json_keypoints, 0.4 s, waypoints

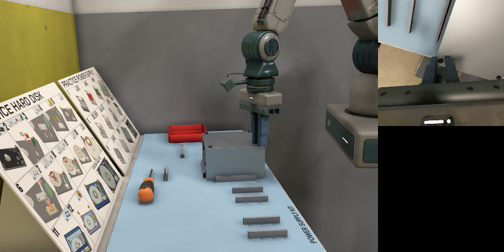R 388 193 111, 0 0 -100, 55 -83 0, 14. Base. Camera 422 1097 369, 15 -96 -24, -99 -14 -3
{"arm": {"points": [387.6, 192.9, 230.6, 378.7, 207.3, 110.5, 397.5, 178.8, 110.6]}, "base": [0.0, 0.0, 0.000]}

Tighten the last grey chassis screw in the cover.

{"arm": {"points": [388.3, 192.4, 230.6, 371.5, 193.4, 110.6, 405.6, 192.4, 110.6]}}
